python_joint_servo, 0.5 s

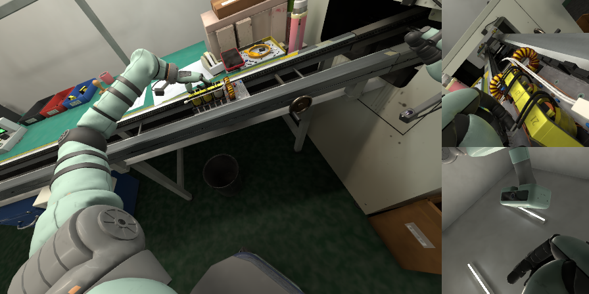R joints 86 37 -45 68 -135 -98 -139, 606 -7 959, 11 88 47, -84 -17 52, 9, tips 13 24 104, 13 55 105, 6 36 62. L joints 33 87 4 83 139 -76 -28, 601 453 786, 15 -12 -98, -69 70 -19, 11, tips 14 -23 90, 15 -56 92, 5 -36 63. Torso joints 44. Camera 289 55 1101, 35 50 -79, 55 -79 -27
right.servo_j([1.496, 0.653, -0.790, 1.181, -2.348, -1.706, -2.423])
right.gripper.move(0.009)
right.move_thumb(0.013, 0.024, 0.104)
right.move_index(0.013, 0.055, 0.105)
right.move_middle(0.006, 0.036, 0.062)
left.servo_j([0.583, 1.527, 0.070, 1.447, 2.433, -1.320, -0.487])
left.gripper.move(0.011)
left.move_thumb(0.014, -0.023, 0.090)
left.move_index(0.015, -0.056, 0.092)
left.move_middle(0.005, -0.036, 0.063)
torso.move(0.044)

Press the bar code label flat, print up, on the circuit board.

right.servo_j([1.496, 0.652, -0.790, 1.181, -2.348, -1.705, -2.423])
right.move_thumb(0.013, 0.025, 0.104)
right.move_index(0.013, 0.056, 0.105)
left.servo_j([0.474, 1.526, 0.161, 1.542, 2.308, -1.205, -0.530])
left.move_thumb(0.014, -0.022, 0.091)
left.move_middle(0.005, -0.037, 0.063)
